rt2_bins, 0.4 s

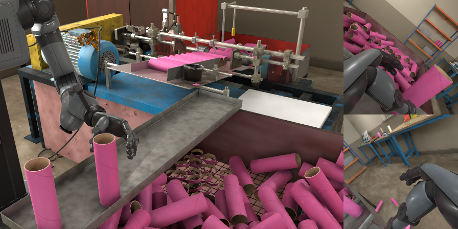R 369 -331 372, 76 47 -45, 49 -87 -8, 96, tips 17 -13 122, 29 106 123, 6 107 125, -18 107 121. L 641 30 349, 63 -73 -26, -76 -66 1, 74, tips 17 -1 124, 28 -92 125, 6 -92 125, -17 -92 121. Base. Camera 1272 -493 847, -57 69 -45, 77 63 -1

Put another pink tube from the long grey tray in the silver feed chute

0 128 128 128 128 128 128 0 128 128 128 128 128 128 128 128 128 128 128 128 142 108 125 128 128 128 57 128 128 128 128 128 128 128 128 128 128 128 128 128 128 128
